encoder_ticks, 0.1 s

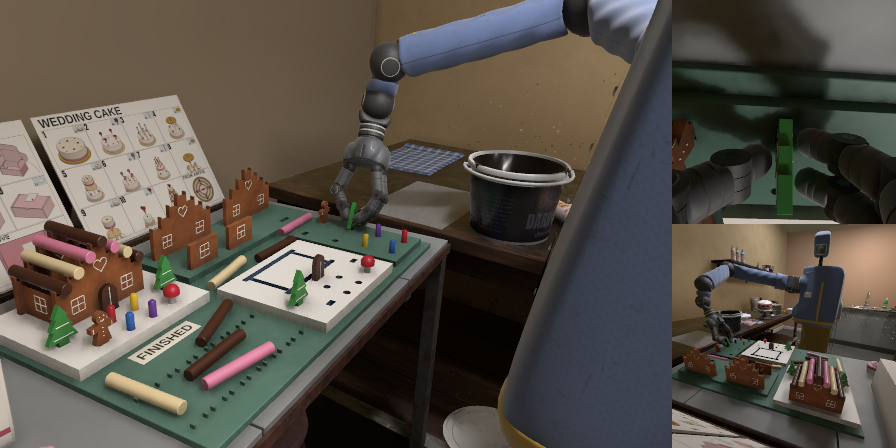R joints 110 58 -125 97 -59 33 -59, 732 -381 59, -12 44 -89, -98 -20 4, 16, tips 0 -20 177, 15 19 178, -15 19 178. Torso joints 620. Camera 13 620 503, 57 -74 -36, -78 -62 4
3295,2704,626,3153,1375,2418,1376,16,0,-20,177,15,19,178,-15,19,178,620

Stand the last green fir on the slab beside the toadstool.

3282,2707,639,3152,1373,2410,1372,8,0,-15,177,15,13,178,-15,15,179,622
